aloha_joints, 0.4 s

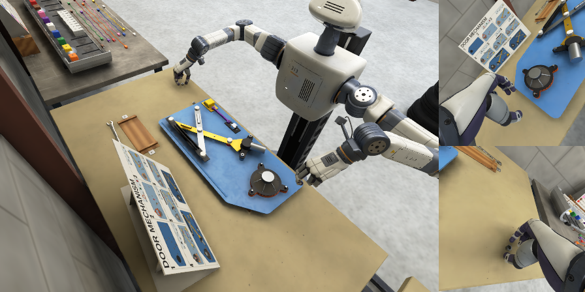R joints 116 116 -118 121 58 -61 34, 376 -540 15, 0 0 -100, 93 -38 0, 15, tips 15 26 124, 15 68 125, 7 44 74, -10 41 66, -21 39 59. L joints 59 87 -39 131 90 -71 21, 421 299 162, 0 -1 -100, -91 42 0, 47, tips 15 -16 124, 24 -78 125, 6 -78 125, -10 -41 66, -21 -39 60. Torso joints 617. Base. Camera 946 420 826, -43 -47 -77, -78 62 6
[1.036, 1.515, -0.688, 2.295, 1.564, -1.239, 0.367, 0.48, 0.015, -0.016, 0.124, 0.024, -0.078, 0.125, 0.006, -0.078, 0.125, -0.010, -0.041, 0.066, -0.021, -0.039, 0.060, 2.033, 2.028, -2.059, 2.115, 1.019, -1.060, 0.601, 0.16, 0.015, 0.026, 0.124, 0.015, 0.068, 0.125, 0.007, 0.044, 0.074, -0.010, 0.041, 0.066, -0.021, 0.039, 0.059, 0.617, 0.000, 0.000, 0.000]

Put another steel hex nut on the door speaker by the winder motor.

[1.037, 1.512, -0.688, 2.294, 1.563, -1.242, 0.368, 0.48, 0.015, -0.016, 0.124, 0.024, -0.078, 0.125, 0.006, -0.078, 0.125, -0.010, -0.041, 0.066, -0.021, -0.039, 0.060, 2.032, 2.028, -2.061, 2.114, 1.019, -1.058, 0.600, 0.05, 0.015, 0.033, 0.125, 0.015, 0.061, 0.126, 0.007, 0.044, 0.074, -0.010, 0.040, 0.066, -0.021, 0.039, 0.059, 0.617, 0.000, 0.000, 0.000]
